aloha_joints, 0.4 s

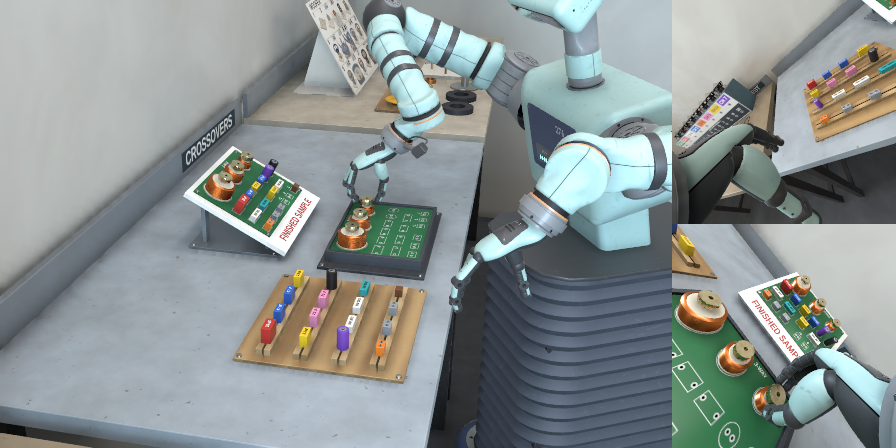R joints 123 53 -101 129 -143 99 -87, 469 -98 905, 0 -1 -100, 94 -34 0, 29, tips 13 18 105, 18 60 105, 3 61 106. L joints 75 121 -62 111 119 -56 30, 475 471 994, 0 0 -100, -100 1 0, 81, tips 13 10 103, 18 -89 104, 3 -90 105. Torso joints 156. Base. Camera 932 1358 1538, -24 -88 -41, -97 26 1
[1.304, 2.114, -1.078, 1.937, 2.069, -0.979, 0.517, 1.00, 0.013, 0.010, 0.103, 0.018, -0.089, 0.104, 0.003, -0.090, 0.105, 2.148, 0.932, -1.771, 2.246, -2.492, 1.737, -1.512, 0.36, 0.013, 0.018, 0.105, 0.018, 0.060, 0.105, 0.003, 0.061, 0.106, 0.156, 0.000, 0.000, 0.000]

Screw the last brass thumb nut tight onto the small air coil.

[1.304, 2.114, -1.079, 1.935, 2.070, -0.979, 0.514, 1.00, 0.013, 0.010, 0.103, 0.018, -0.089, 0.104, 0.003, -0.090, 0.105, 2.036, 1.221, -1.747, 2.297, -2.342, 1.017, -2.179, 0.36, 0.013, 0.018, 0.105, 0.018, 0.060, 0.105, 0.003, 0.061, 0.106, 0.156, 0.000, 0.000, 0.000]
